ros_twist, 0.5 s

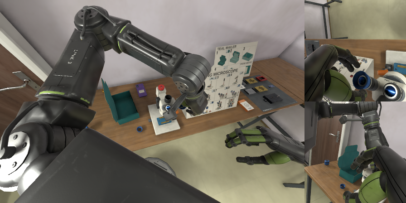R 255 -165 332, -35 62 -70, 30 79 54, 46, tips 15 16 124, 24 77 126, 7 77 125, -10 40 66, -21 39 59. L 366 20 309, 44 39 -81, -2 91 42, 44, tips 15 -17 125, 24 -76 126, 6 -77 125, -10 -41 65, -21 -39 59. Base. Head 26 53. Camera 88 31 664, 53 27 -80, 44 -90 0

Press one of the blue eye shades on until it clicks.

right_twist: {linear: {x: 0.000, y: 0.000, z: 0.000}, angular: {x: 0.00, y: 0.00, z: 0.00}}
right_gripper: {position: 0.046}
right_thumb: {thumb_x: 0.000, thumb_y: 0.000, thumb_z: 0.000}
right_index: {index_x: 0.000, index_y: 0.000, index_z: 0.000}
right_middle: {middle_x: 0.000, middle_y: 0.000, middle_z: 0.000}
right_ring: {ring_x: 0.000, ring_y: 0.000, ring_z: 0.000}
right_little: {little_x: 0.000, little_y: 0.000, little_z: 0.000}
left_twist: {linear: {x: -0.004, y: -0.003, z: 0.007}, angular: {x: 0.01, y: -0.01, z: 0.01}}
left_gripper: {position: 0.035}
left_thumb: {thumb_x: 0.000, thumb_y: -0.010, thumb_z: 0.000}
left_index: {index_x: 0.000, index_y: 0.008, index_z: 0.000}
left_middle: {middle_x: -0.001, middle_y: 0.007, middle_z: 0.000}
left_ring: {ring_x: 0.000, ring_y: 0.002, ring_z: 0.002}
left_little: {little_x: 0.000, little_y: 0.000, little_z: 0.000}
cmd_vel: {linear: {x: 0.000, y: 0.000}, angular: {z: 0.000}}
head: {pan: 0.00, tilt: 0.00}
